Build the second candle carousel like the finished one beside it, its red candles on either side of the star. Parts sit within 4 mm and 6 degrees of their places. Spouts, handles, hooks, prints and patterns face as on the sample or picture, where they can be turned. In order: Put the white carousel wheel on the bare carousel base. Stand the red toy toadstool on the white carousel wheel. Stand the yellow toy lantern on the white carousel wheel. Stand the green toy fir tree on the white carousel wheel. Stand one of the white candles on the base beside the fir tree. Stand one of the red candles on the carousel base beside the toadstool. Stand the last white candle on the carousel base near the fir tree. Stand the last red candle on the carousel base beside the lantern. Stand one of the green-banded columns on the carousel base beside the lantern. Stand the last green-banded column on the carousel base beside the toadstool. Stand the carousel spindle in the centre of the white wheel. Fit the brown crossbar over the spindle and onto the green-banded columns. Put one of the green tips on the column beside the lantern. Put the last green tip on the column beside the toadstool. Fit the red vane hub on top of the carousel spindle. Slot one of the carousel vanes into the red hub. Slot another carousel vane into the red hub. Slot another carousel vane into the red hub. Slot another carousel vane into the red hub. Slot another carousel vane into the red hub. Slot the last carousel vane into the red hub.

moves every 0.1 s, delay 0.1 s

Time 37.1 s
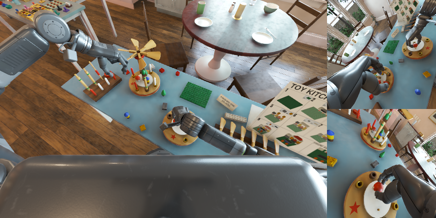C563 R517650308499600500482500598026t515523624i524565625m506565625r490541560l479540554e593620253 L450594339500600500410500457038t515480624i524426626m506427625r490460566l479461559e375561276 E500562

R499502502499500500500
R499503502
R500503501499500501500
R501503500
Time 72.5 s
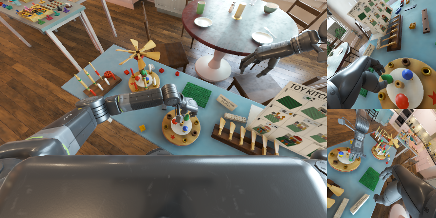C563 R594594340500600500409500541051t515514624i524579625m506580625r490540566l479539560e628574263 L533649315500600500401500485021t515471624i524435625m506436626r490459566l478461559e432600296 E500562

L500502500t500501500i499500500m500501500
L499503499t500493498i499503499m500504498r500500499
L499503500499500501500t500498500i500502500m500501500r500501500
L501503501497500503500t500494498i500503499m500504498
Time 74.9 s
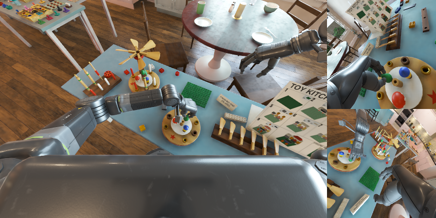C563 R594594340500600500409500541051t515514624i524579625m506580625r490540566l479539560e628574263 L532651315499600498401499485009t515464623i524439625m506440624r490458558l478459553e432600297 E500562

L498499497501500499500t500502500i500498500m500498500
L497496496502500499500t500502500i500498500m500497500
L496494496t500503500i500497500m500497500
L497494497t500507500i500494500m500493501r500500502l500501502
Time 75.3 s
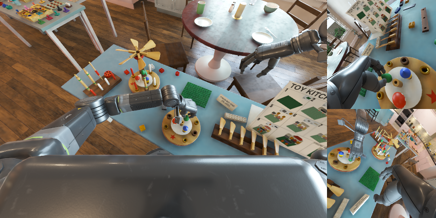C563 R594594340500600500409500541051t515514624i524579625m506580625r490540566l479539560e628574263 L532650314500600500401500485014t515466623i524436625m506438623r490459558l478459553e432600296 E500562

L498495499t500507501i500496501r500500504l500501504
Lt500506501i500497500m500496501r500501503
Lt500504501m500498501r500500502l500500503
L499499499r500500502
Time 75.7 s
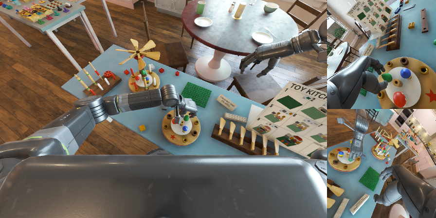C563 R594594340500600500409500541051t515514624i524579625m506580625r490540566l479539560e628574263 L532649313500600500401500485028t515474624i524431625m506432625r490459562l478460557e431600296 E500562

Lr500500502l501500502
Lr500500502
Lr500500502
Ll500501501
L498494500
L497485500500498500500r500501501
L488478504500495499500
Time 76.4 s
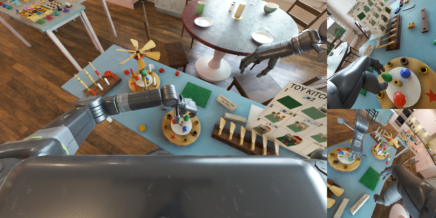C563 R594594340500600500409500541051t515514624i524579625m506580625r490540566l479539560e628574263 L531648313500600500401500485030t515475624i524431625m506431625r490459565l478461559e431600297 E500562

L474477509501490498500
L460480515501486496500
L452484518502485493500
L448488519503484491500
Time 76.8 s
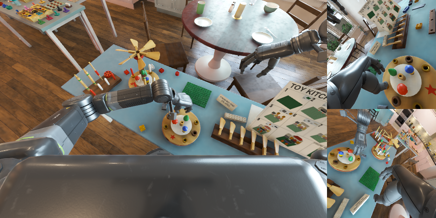C563 R594594340500600500409500541051t515514624i524579625m506580625r490540566l479539560e627574263 L522639317503600501404503472030t515475624i524431625m506431625r490460566l478461560e420598295 E500562

L449491519504484490500
L451494518505485490500
L452495518506485490500
L450496518507485490500
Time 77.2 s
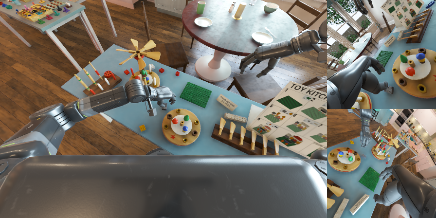C563 R594594340500600500409500541051t515514624i524579625m506580625r490540566l479539560e628574263 L502636326515598509414518452030t515475624i524431625m506431625r490460566l478461560e400597283 E500562

L450497518507485490500
L449498519507484491500
L449498520507484492500
L448498520506483495500
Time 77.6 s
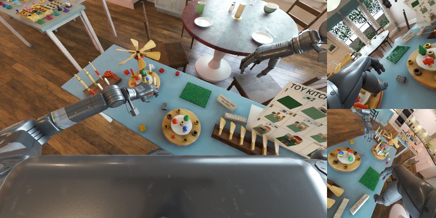C563 R594594340500600500409500541051t515514624i524579625m506580625r490540566l479539560e628574263 L481634334526594523430535437030t515475624i524431625m506431625r490460566l478461560e385595267 E500562

L447499521504483497500
L449500521502483499500
L449500522499483500500
L448501522497483502500e492490494
